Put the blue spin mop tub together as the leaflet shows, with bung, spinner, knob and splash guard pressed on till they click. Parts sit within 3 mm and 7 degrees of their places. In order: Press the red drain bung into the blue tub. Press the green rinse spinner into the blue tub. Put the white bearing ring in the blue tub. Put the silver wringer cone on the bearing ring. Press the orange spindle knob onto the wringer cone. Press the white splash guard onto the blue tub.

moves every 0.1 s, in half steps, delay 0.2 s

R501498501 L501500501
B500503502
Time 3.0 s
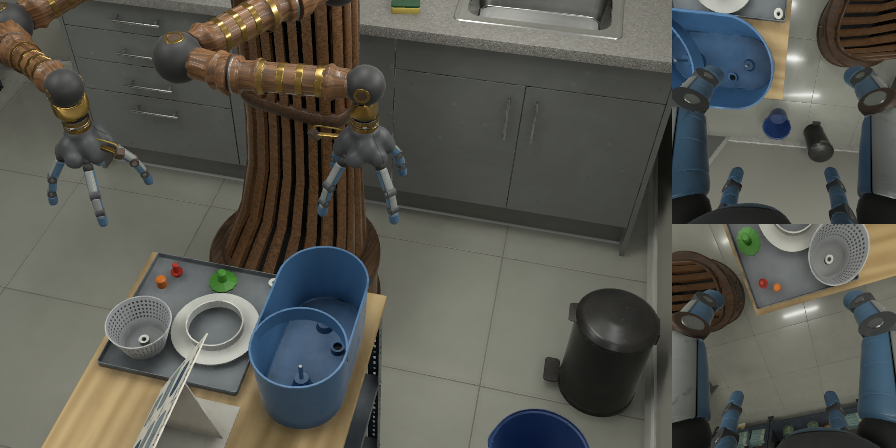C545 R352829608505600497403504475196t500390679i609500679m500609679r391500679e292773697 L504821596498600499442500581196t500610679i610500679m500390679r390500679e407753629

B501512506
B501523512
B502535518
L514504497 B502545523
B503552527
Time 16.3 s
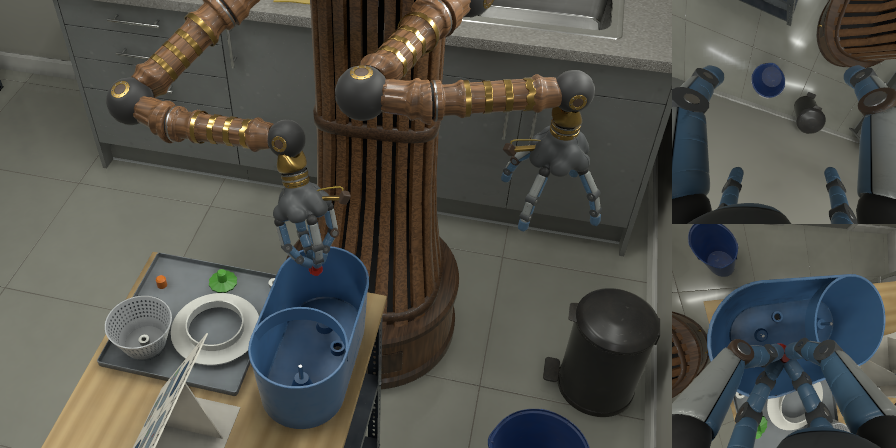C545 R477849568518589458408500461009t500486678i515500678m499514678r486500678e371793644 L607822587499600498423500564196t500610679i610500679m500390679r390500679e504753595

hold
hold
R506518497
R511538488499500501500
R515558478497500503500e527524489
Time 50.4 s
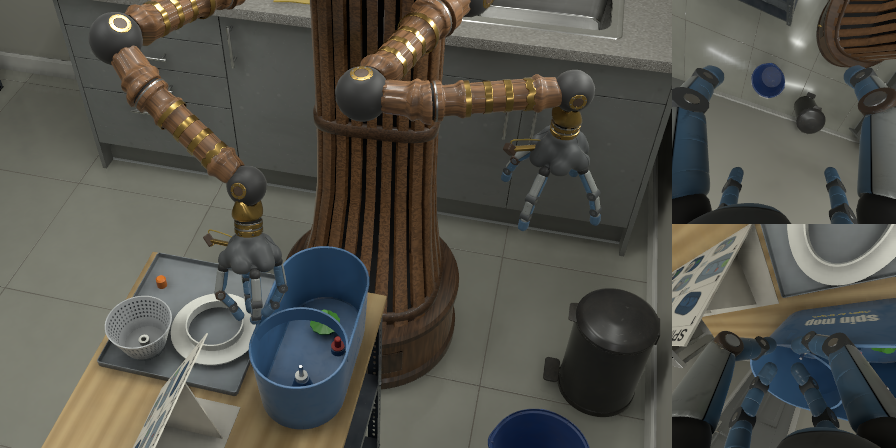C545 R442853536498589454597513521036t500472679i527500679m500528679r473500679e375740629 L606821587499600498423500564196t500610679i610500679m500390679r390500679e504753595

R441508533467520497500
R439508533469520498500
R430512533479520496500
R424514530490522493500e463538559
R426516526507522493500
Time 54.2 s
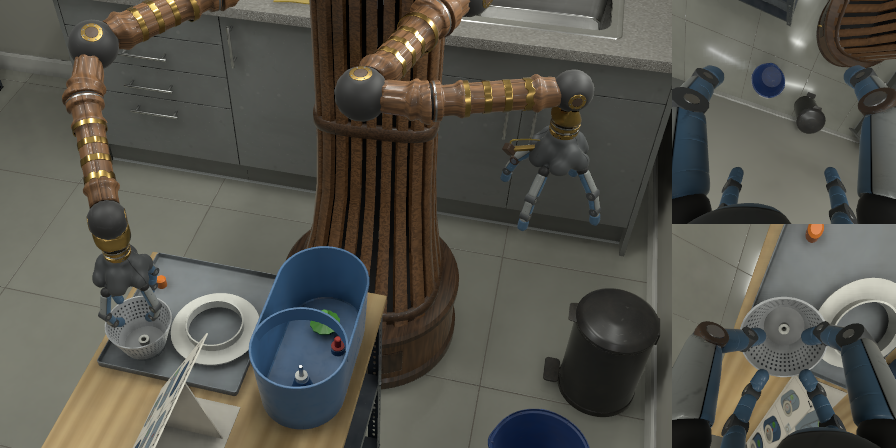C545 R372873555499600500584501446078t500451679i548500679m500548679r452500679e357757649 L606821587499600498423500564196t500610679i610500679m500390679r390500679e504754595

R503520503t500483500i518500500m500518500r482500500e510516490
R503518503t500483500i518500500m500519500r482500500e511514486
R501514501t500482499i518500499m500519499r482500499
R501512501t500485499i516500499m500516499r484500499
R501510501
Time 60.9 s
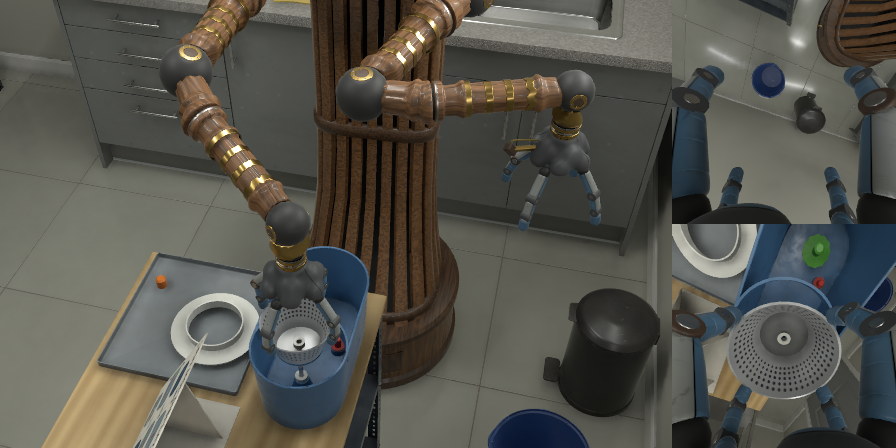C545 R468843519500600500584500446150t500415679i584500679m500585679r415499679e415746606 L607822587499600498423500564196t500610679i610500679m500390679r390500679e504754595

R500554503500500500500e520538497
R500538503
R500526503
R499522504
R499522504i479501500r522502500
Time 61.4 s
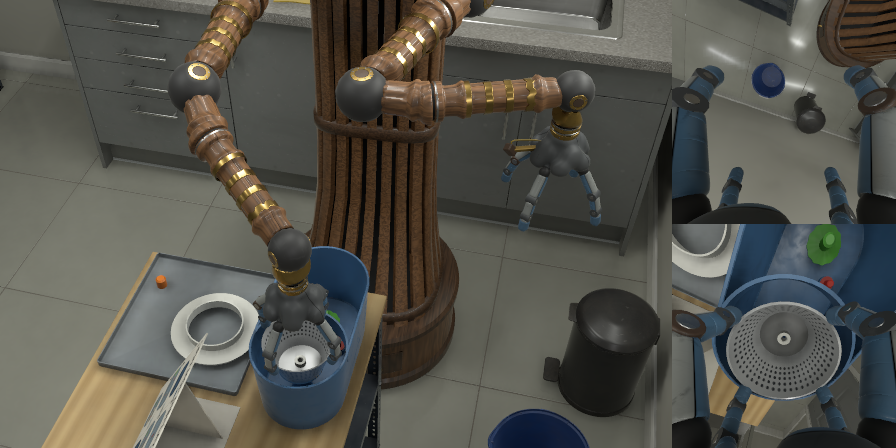C545 R468859519500600501584501446150t500415679i584500679m500585679r415499679e418755605 L607822587499600498423500564196t500610679i610500679m500390679r390500679e504753595

R500524503
R500524503
R500512503
R500500503
hold
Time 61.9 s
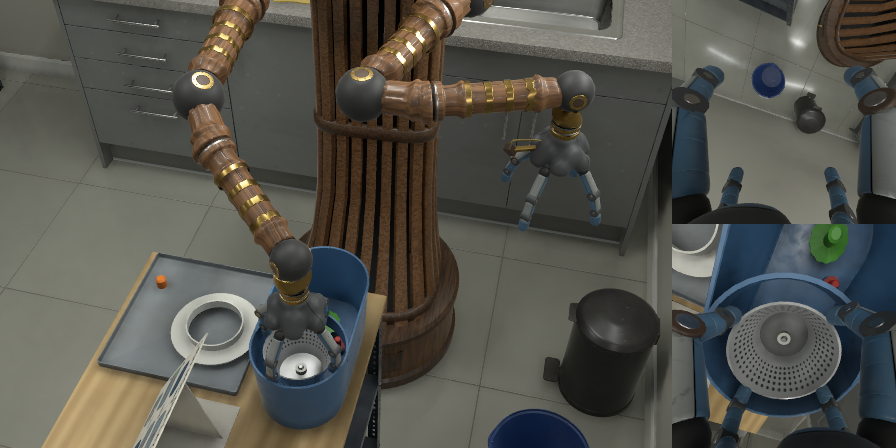C545 R468866519500600501584501446150t500415679i584500679m500585679r415499679e419761605 L607822587499600498423500564196t500610679i610500679m500390679r390500679e504754595

hold
R500498503t500505500i489501500m500490500r511501500
Rt500499500i500500501m500500501r500500501
Ri501500500m500501500r499500500
Rt500499500i502500500m500502500r499500500
Rt500498500i502500500m500502500r498500500
Rt500498500i503500500m500503500r497500500
Rt500498500i504500500m500504500
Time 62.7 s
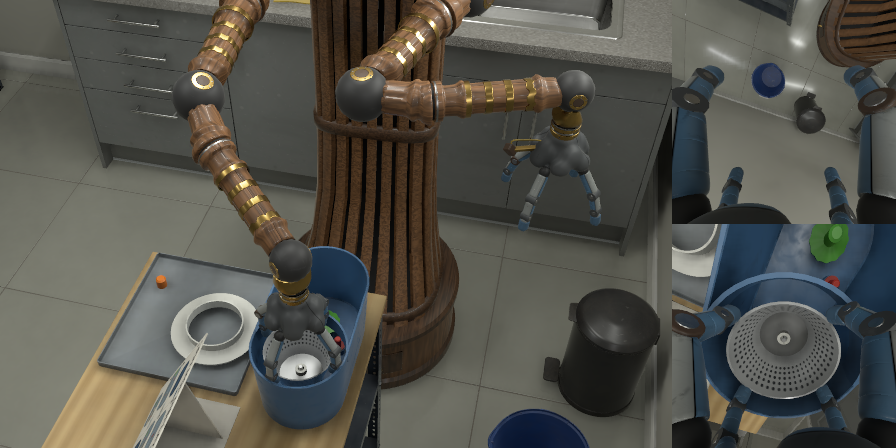C545 R468866519500600501584501446153t500413679i585500679m500586680r414499679e419761605 L607822587499600498423500564196t500610679i610500679m500390679r390500679e504754595

Rm500504499r496500499
Ri505500499m500504499
Rm500505499
Ri506500498r495500499
R500498503m500506499
Ri507499498r494500499
R500486503t500507500i503500499m500503499r498500499
R500464503t500513500e507480496
R497436506t500512500i501500500
R492414512t500508500
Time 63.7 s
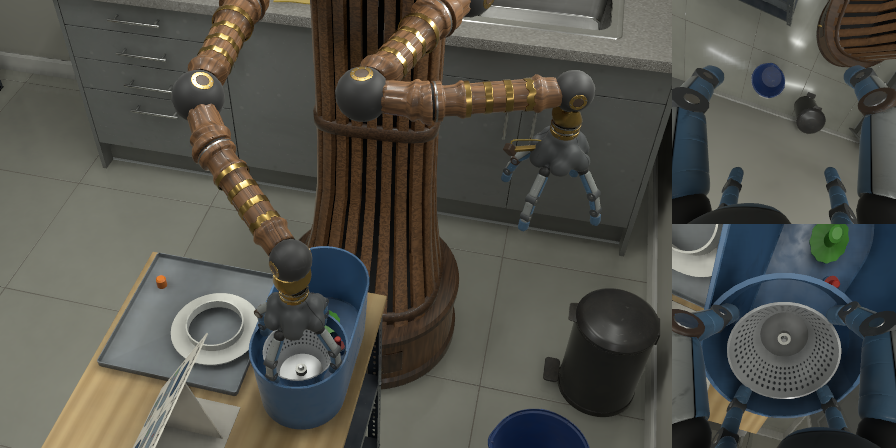C545 R468865520500600501584501446156t500413679i586500679m500588679r412500679e419760606 L607822587499600498423500564196t500610679i610500679m500390679r390500679e504754595

R477408525496500502500t500504500
R457416539489500503500e427432527
R439432552483500503500t500502500e408428542
R429448565480500503500e401432555
R425460570476500505500t500502500e404436563
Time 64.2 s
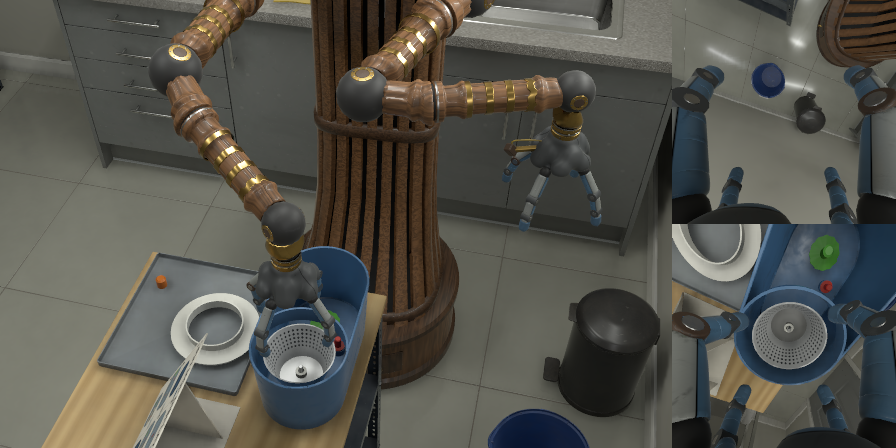C545 R463844524498600496584499446144t500426679i587500679m500590679r411500678e407744610 L607822587499600498423500564196t500610679i610500679m500390679r390500679e504753595

R424464571476500505500e407440572
R424464571476500505500e418440574
R424466574475500506500t500501500
R424470574473500505500
R423478573473500505500t500490500i498500500m500498500r503500501e429468587
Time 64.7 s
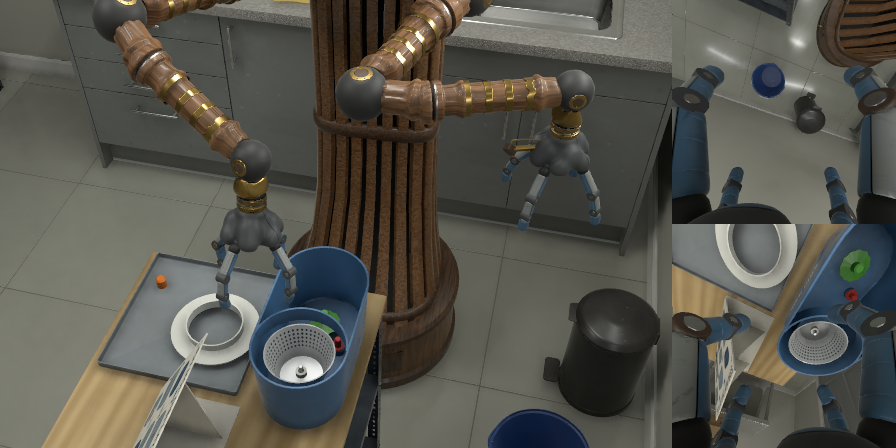C545 R443833541493596473584491447142t500428679i587500679m500590679r411500678e380723629 L606821587499600498423500564196t500610679i610500679m500390679r390500679e504754595

R421490574476498505500t500494500i492500501m500492501r509500501e422502591
R423502575479498505500i496500500m500496500r505500500e415540595
R421516571t500506500i492500500m500492500r508500500e429538589
R424530565506502500500t500507500i489500500m500489500r511500500e455510570
R429544563520502497500i489500500m500489500r512500500e474498550
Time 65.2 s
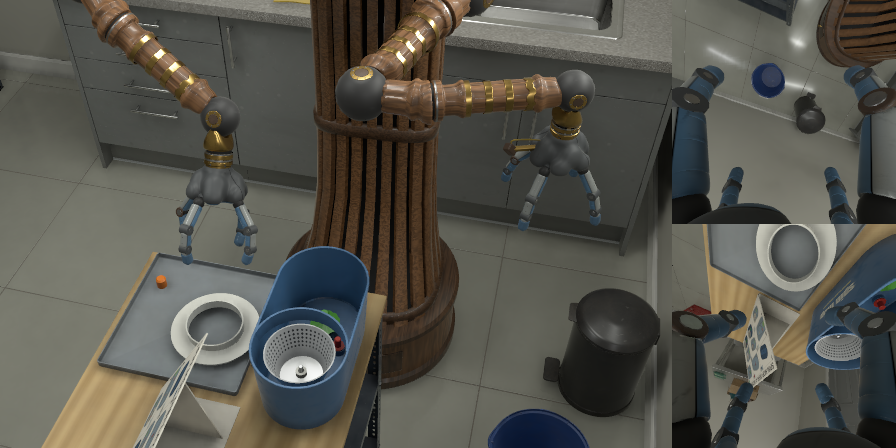C545 R421828561489586450585482451143t500422679i582500679m500585679r417500679e358719655 L606821587499600498423500564196t500610679i610500679m500390679r390500679e504754595

R435554557524500495500t500503500i488500500m500488500r512500500e482500536
R439562552527500495500t500503500i488500500m500488500r512500500e488506522
R440568551527500495500t500508500i488500500m500488500r512500500e492514512
R443572548527500495500t500511500i488500500m500488500r512500500e490520507
R443572548525500494500t500512500i488500500m500488500r512500500e492528503
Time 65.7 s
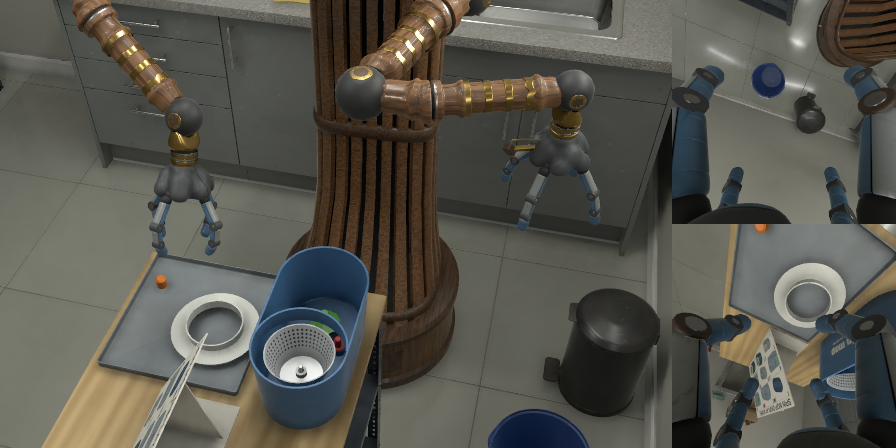C545 R402841577492593463585487448120t500430679i567500679m500569679r433500679e349721670 L606821587499600498423500564196t500610679i610500679m500390679r390500679e504754595

R445572549524500495500t500512500i487500500m500488500r512500500e490534502
R445572549525500497500t500513500i487500500m500487500r513500500e490540499
R447572547524500498500t500513500i487500500m500487500r513500500e493544493
R450568544520502497500t500513500i487500500m500487500r513500500
R457556539516502498500t500513500i487500500m500487500r513500500
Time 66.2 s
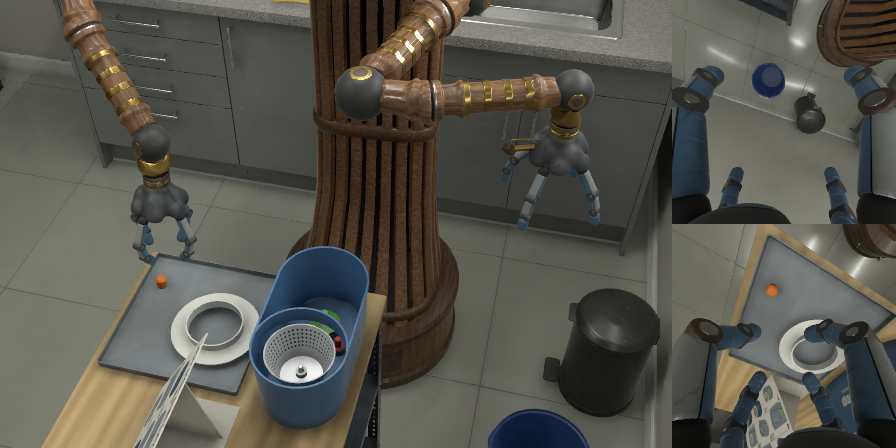C545 R386862592497599486584495447084t500448679i548500679m500551679r451500679e346728673 L606821587499600498423500564196t500610679i610500679m500390679r390500679e504754595

R468542530511500500500t500513500i487500500m500487500r513500500
R481526520508500500500t500512499i493500499m500488499r506500499e492538509
R493510510503500500500t500506499i494500499m500493499r506500499
Rt500503499i495500498m500496498r505500498
Rt500506498i488500496m500491496r512500496
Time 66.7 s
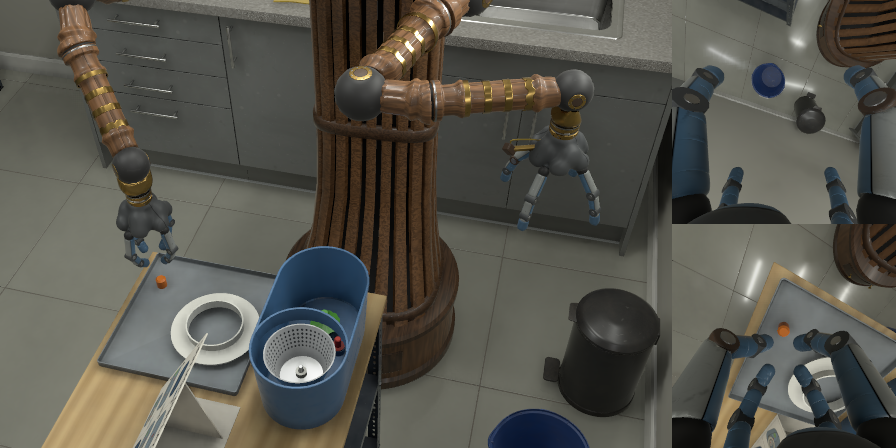C545 R375877601500600500584500446044t500469679i530500679m500532679r469500679e344739676 L606821587499600498423500564196t500610679i610500679m500390679r390500679e504754595

Rt500500501i499500500m500499500r500501500
Rt500504498i495500498m500494498r504500498
Rt500499501i505500502m500503502r496500502
R503498500t500499501
Rr497500502
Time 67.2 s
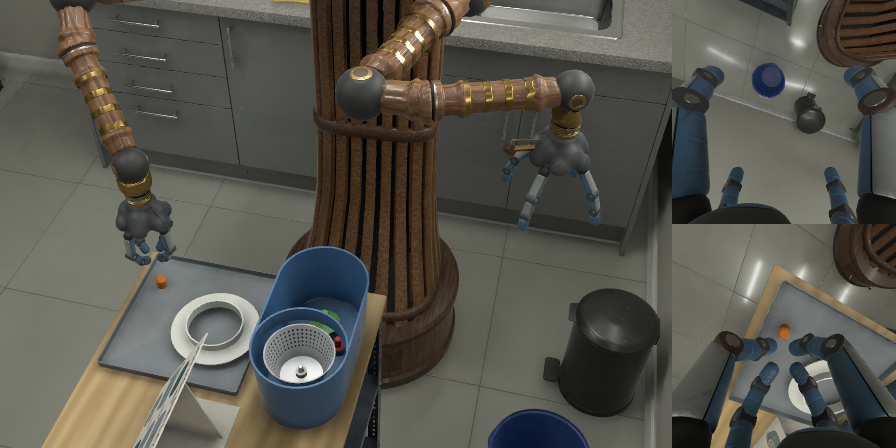C545 R375877601500600500584500446030t500474677i523500677m500524677r476500677e343740676 L606821587499600498423500564196t500610679i610500679m500390679r390500679e504754595

hold
hold
R503518503
R503540503e497554497
R501562501e496582502
R501572501500500500500
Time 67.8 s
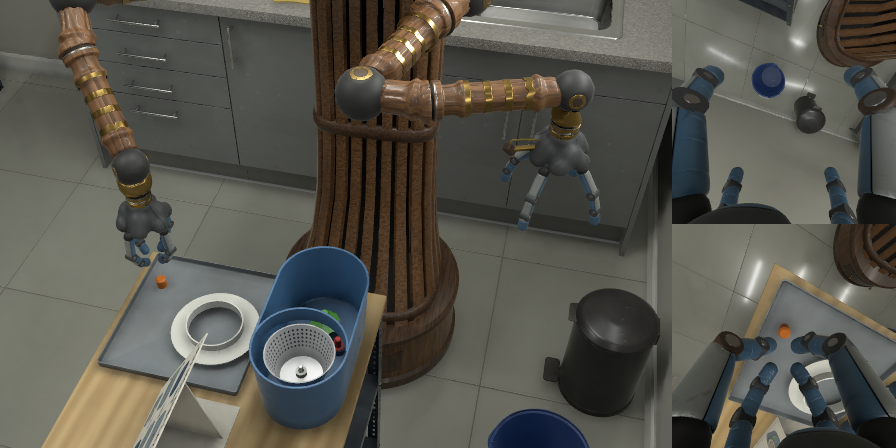C545 R375879601500600500584500446035t500473679i527500679m500527678r473500679e343741676 L606821587499600498423500564196t500610679i610500679m500390679r390500679e504754595

R503566503
R503550500e506562497
R503540503e503564508
R503530503e504550504
R503516503e503524500
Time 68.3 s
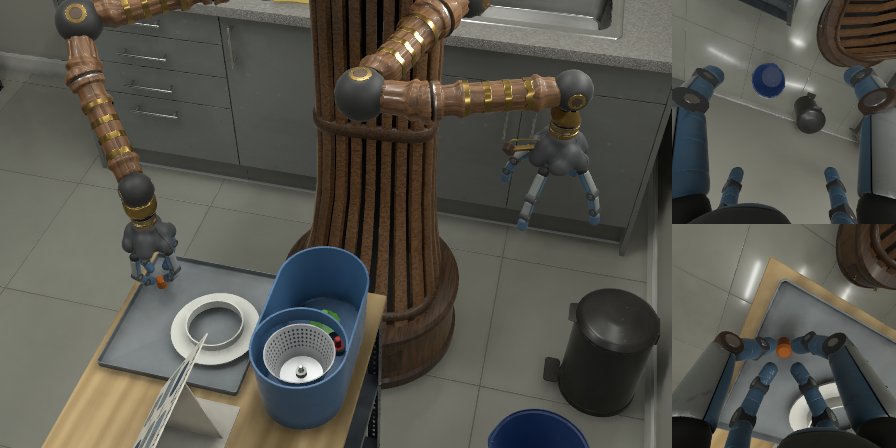C545 R375896601500600500584500446035t500472679i527500679m500527678r473500679e343760676 L606821587499600498423500564196t500610679i610500679m500390679r390500679e504754595

Re503512497
R501498501
hold
Rt500503499i498500500m500498500r502500500
Rt500509499i492500500m500493500r508500500
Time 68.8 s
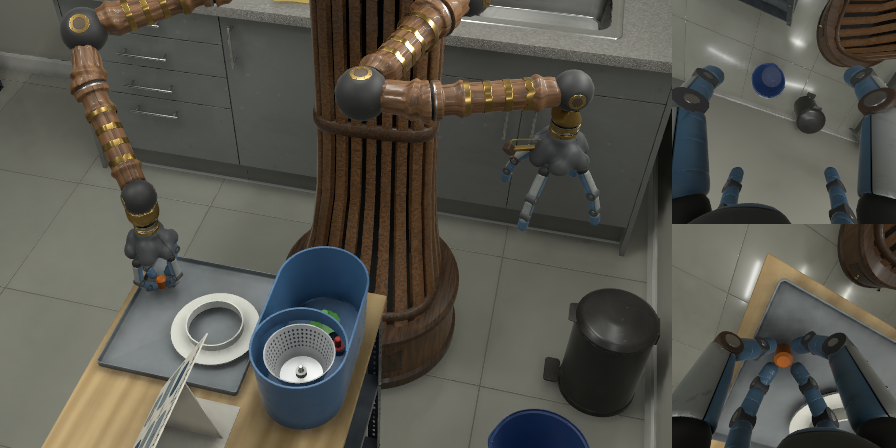C545 R375901601500600500584500446035t500472679i527500679m500527678r473500679e343766678 L606821587499600498423500564196t500610679i610500679m500390679r390500679e504754595

Rt500504500i497500500m500497500r503500500
Rt500506497i490500495m500491495r510500495
Rt500514492i478500487m500478488r522500487
Rt500522487i468500479m500468480r532500479
R501494501t500522487i468500479m500469480r532500479
R501480501
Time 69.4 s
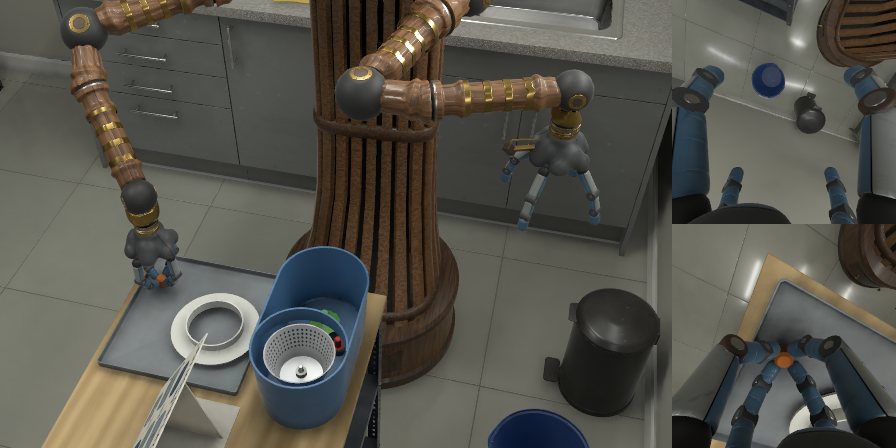C545 R375900601500600500584500446021t500480677i520500677m500520677r480500677e343766678 L606821587499600498423500564196t500610679i610500679m500390679r390500679e504754595

R501460501
R503436500e494458503
R508418497e496446499
R525412482e502446483
R547416465
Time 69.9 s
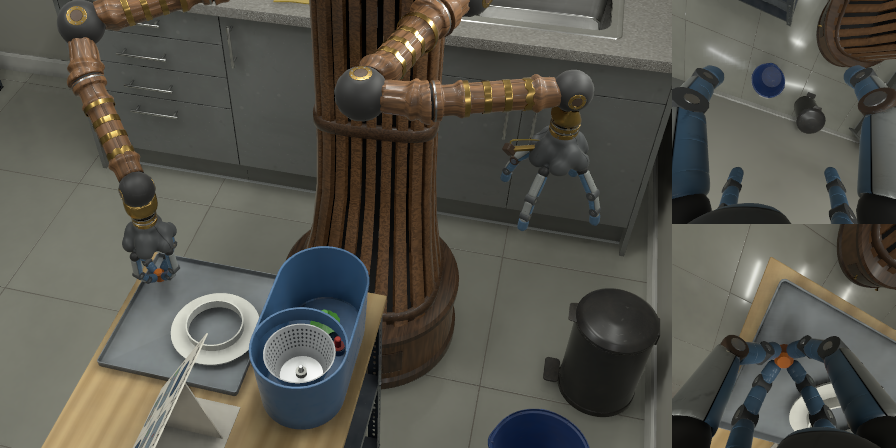C545 R375892601500600500584500446019t500481677i519500677m500520677r480500677e342760679 L606821587499600498423500564196t500610679i610500679m500390679r390500679e504754595

R561424450
R565432446
R568434443e528472436
R568434443
R571438440
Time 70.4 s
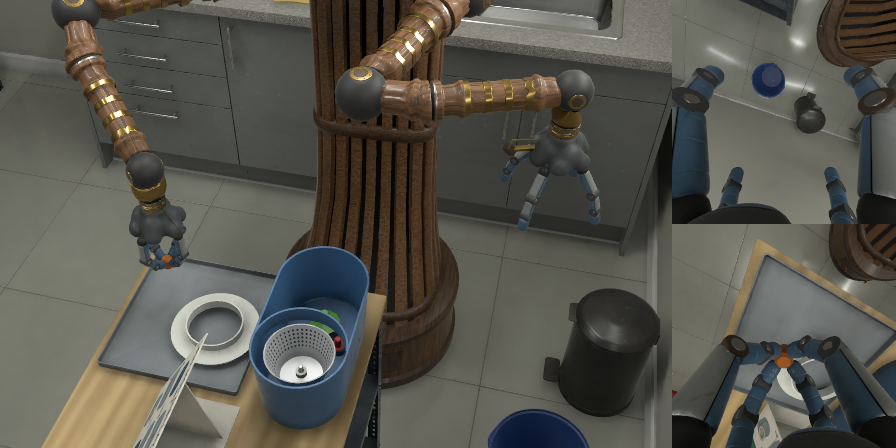C545 R387871591500600500584500446019t500481677i519500677m500520677r480500677e345748671 L606821587499600498423500564196t500610679i610500679m500390679r390500679e504754595

R574446440
R576454437e545488427
R579462434500500500500e551490424
R582468434e555502422
R583476433e558508425
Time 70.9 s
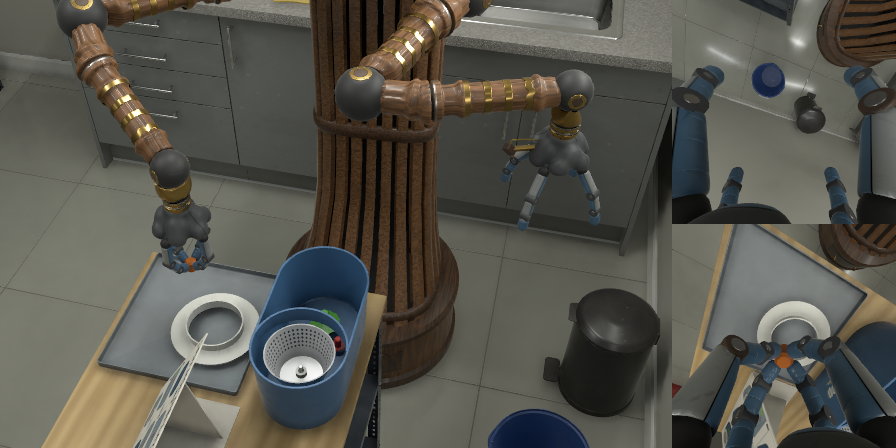C545 R406856574500600500584500446019t500481677i519500677m500520677r480500677e354742654 L606821587499600498423500564196t500610679i610500679m500390679r390500679e504754595

R582486432m501470480r531501480e563516425
R582492432e570522423
R585496431e575520427
R583500433e579520432
R583500433e583526433 Le497498500
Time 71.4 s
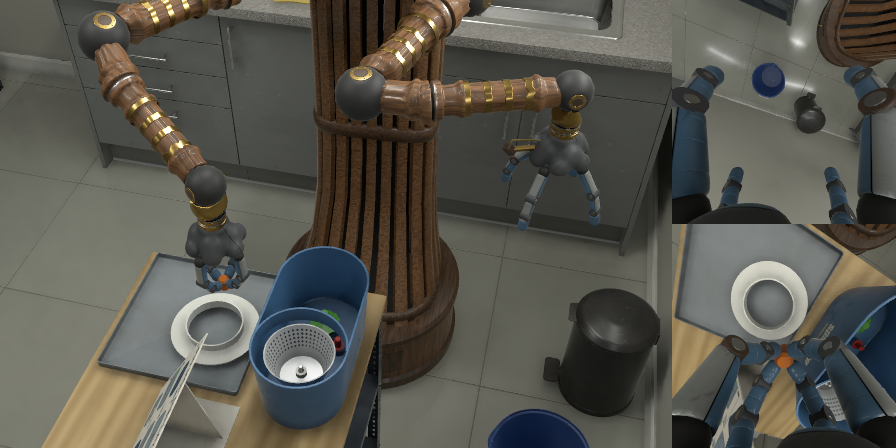C545 R428850554500600501584500446019t500481677i519500677m500520677r480500677e370744633 L606821587499600498423500564196t500610679i610500679m500390679r390500679e504753595

R583498430e586528439
R582498432e593528440
R580502433e598526444
R578500436e599524451
R571500443e597526459
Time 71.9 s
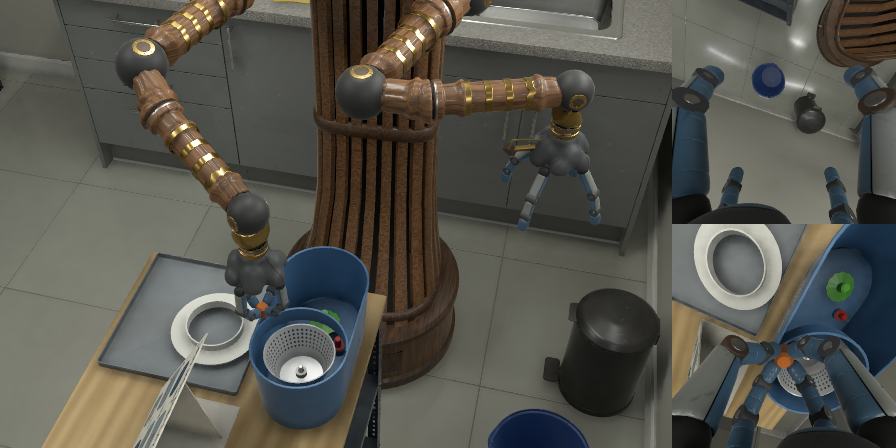C545 R450851535500600501584501446019t500481677i519500677m500520677r480500677e393749616 L606821587499600498423500564196t500610679i610500679m500390679r390500679e504752595

R554498455
R537498469
R518502487
hold
R496498502
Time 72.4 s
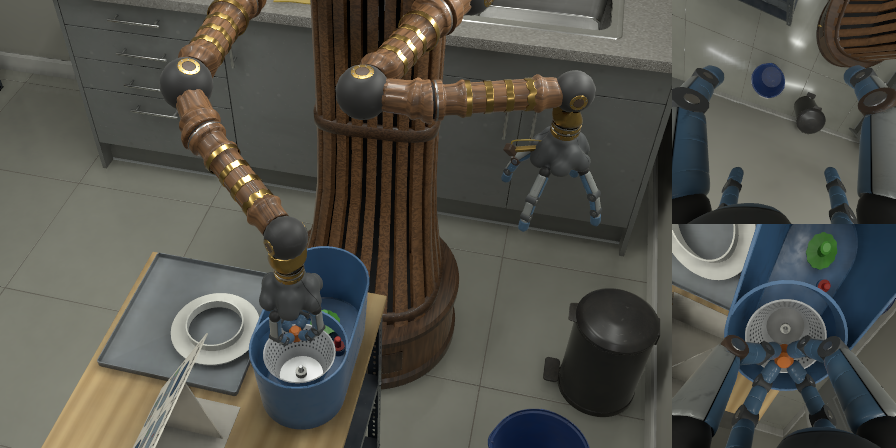C545 R468851520500600501584501446019t500481677i519500677m500520677r480500677e415754606 L607822587499600498423500564196t500610679i610500679m500390679r390500679e504752595

hold
hold
Ri470499480r531502479
hold
R497498503
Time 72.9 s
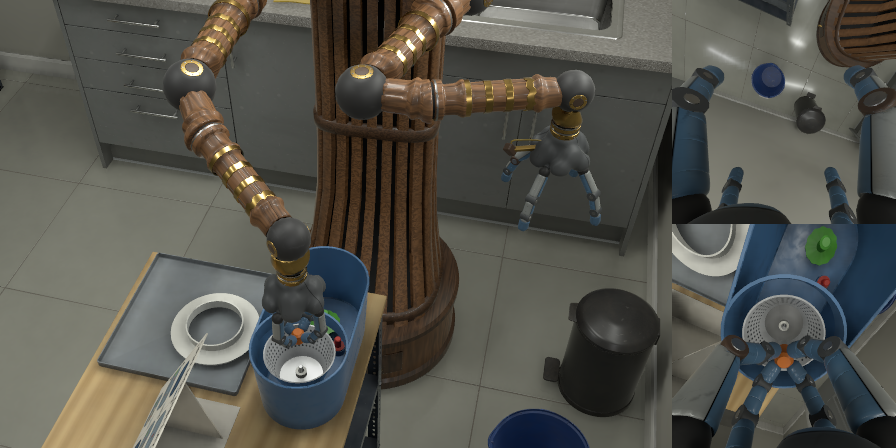C545 R468851519500600500584500446019t500481677i519500677m500520677r481500677e416754606 L607822587499600498423500564196t500610679i610500679m500390679r390500679e504752595

hold
hold
hold
R499522504
R500548506501500501500
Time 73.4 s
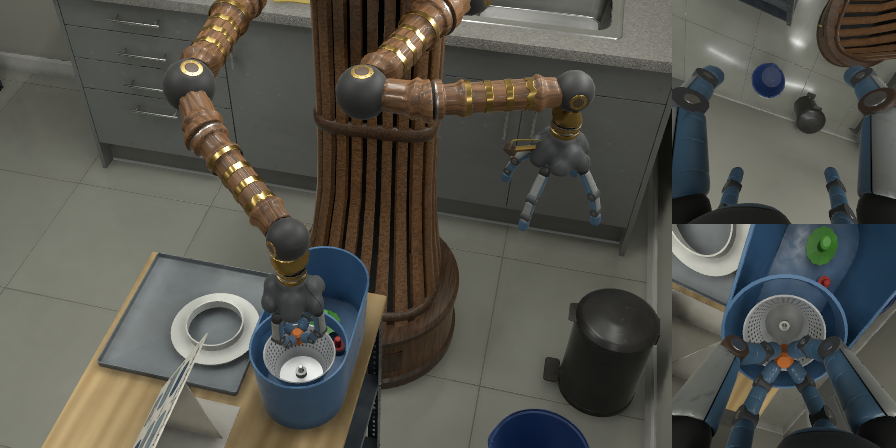C545 R468851519500600500584500446019t500481677i519500677m500520677r481500677e415754606 L607822587499600498423500564196t500610679i610500679m500390679r390500679e504752595

R502570504
R500580503e531552496
R500576503e534546496
R500558503
R500540506
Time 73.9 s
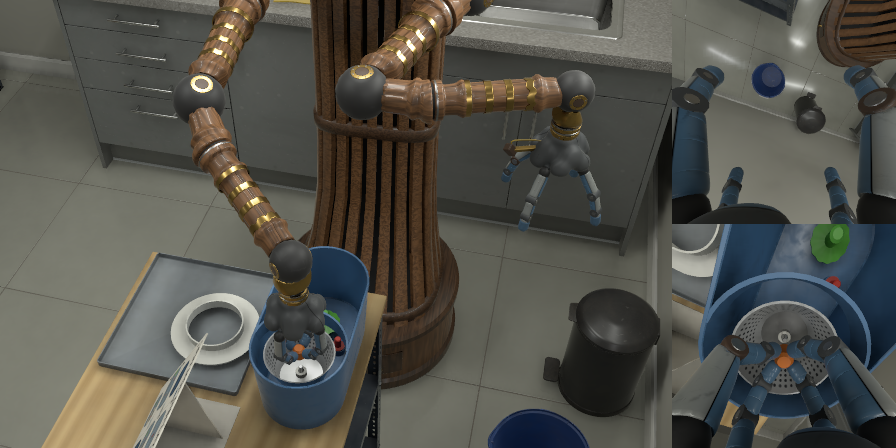C545 R468868519499600502584502446019t500481677i519500677m500520677r481500677e419763606 L607822587499600498423500564196t500610679i610500679m500390679r390500679e504752595

R500528506
R499522501
R500522503
R500522503
R500518503
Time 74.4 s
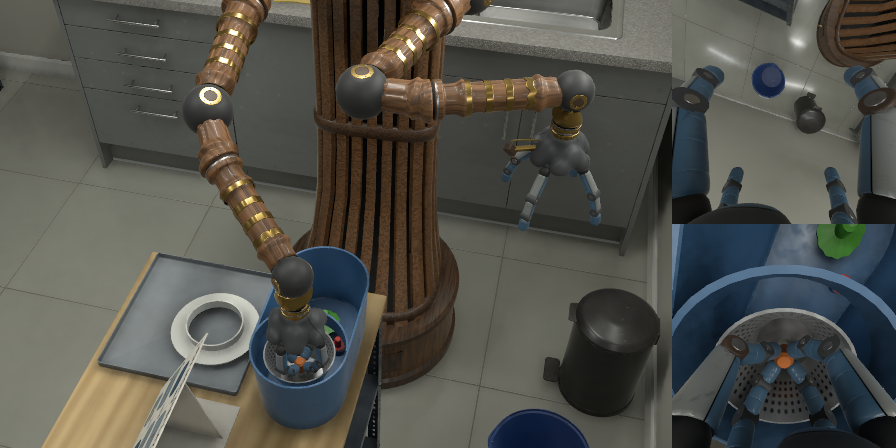C545 R468878519499600501584501446019t500481677i519500677m500520677r481500677e423770606 L607822587499600498423500564196t500610679i610500679m500390679r390500679e504752595

R499520504
Ri469500479m500469480r531500479
hold
hold
R499512504t500516491i476500486m500476486r524500486
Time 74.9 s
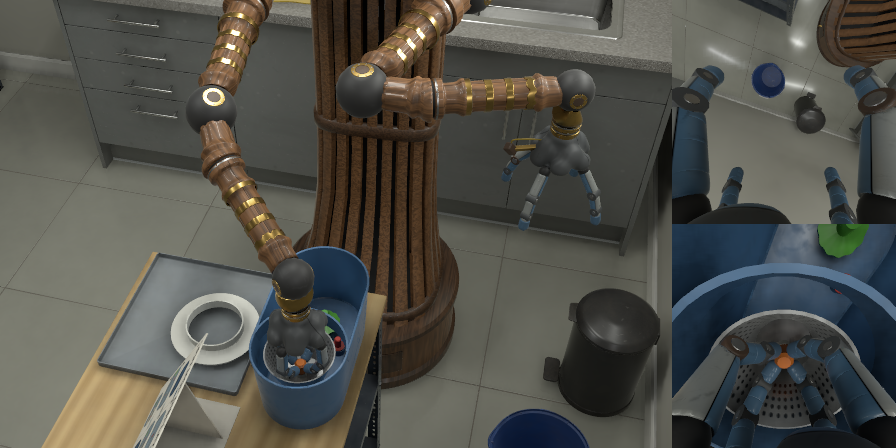C545 R468879519499600501584501446019t500481677i519500677m500520676r481500677e424772606 L607822588499600498423500564196t500610679i610500679m500390679r390500679e504752595

R499504504t500506497i491500496m500491496r509500496
R499500504t500499500i501500500m500501500r499500500
R499498504t500499500
R499496504
hold
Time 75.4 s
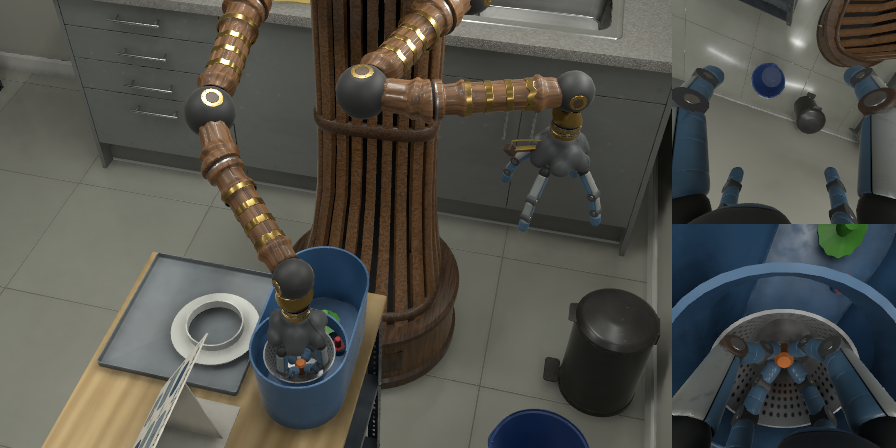C545 R468879519499600501584501446022t500479677i521500677m500521677r479500677e424772606 L607822587499600498423500564196t500610679i610500679m500390679r390500679e504752595

R499494504
R499490504
R500476503t500501499
R500456503e500476494
R497432506t500500499i500500499e493460493
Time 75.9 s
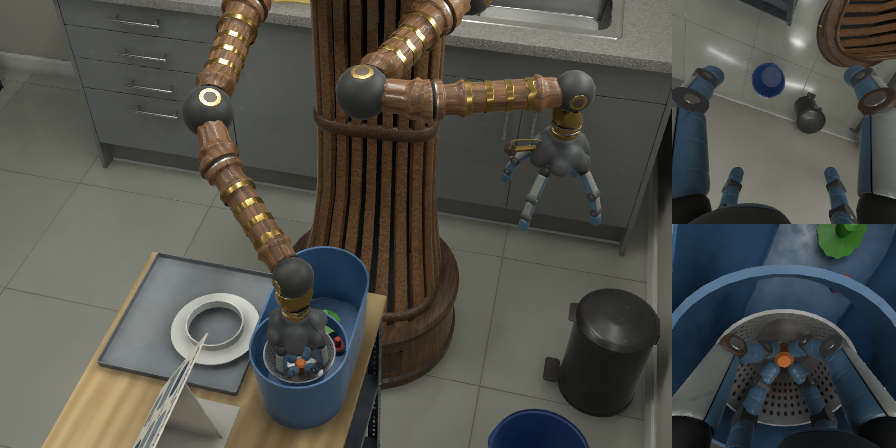C545 R468878519499600501584501446024t500479677i521500677m500522677r478500677e423771606 L607822587499600498423500564196t500610679i610500679m500390679r390500679e504752595

R492414509t500497501i502500501m500502501r498500501e479450499
R479404519497500500500t500496502i504500502m500503502r497500502
R468410530494500500500r496500502
R461426532486500500500t500498501m500502501
R460448534475500501500i502500501e413448536 Le499506501
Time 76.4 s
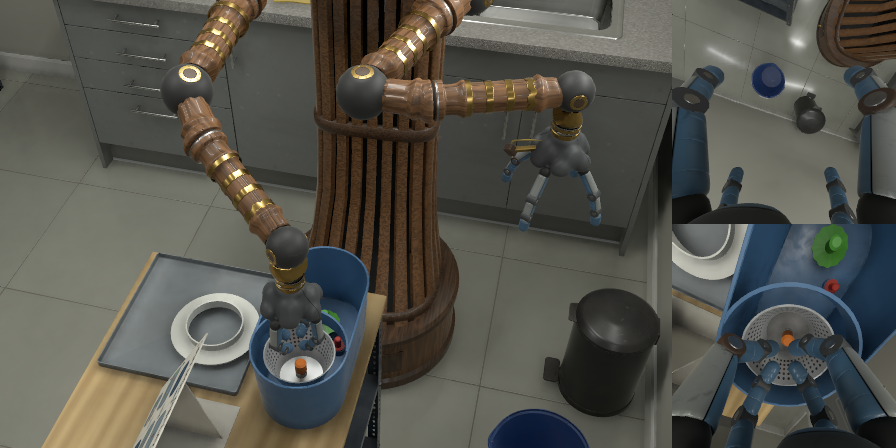C545 R465857522499600498584500446027t500477678i523500678m500523678r477500678e414758607 L607822587499600498423500564196t500610679i610500679m500390679r390500679e504752595

R456458541469500501500m500501500e408444547
R447460549466500501500t500499500m500501500r499500500
R442466555463500501500
R441472557463500501500
R438484559467498499500e418482571
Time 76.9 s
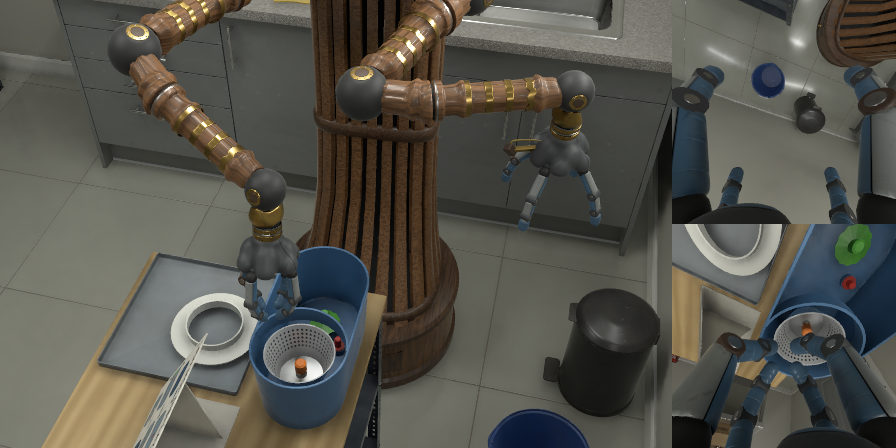C545 R452843532497596471584487448030t500475678i525500679m500525679r475500679e388741620 L607822587499600498423500564196t500610679i610500679m500390679r390500679e504753595

R434494561472498501500
R429512563490500499500
R425532561516500498500e459492546
R426550557532500498500
R433560550540500499500
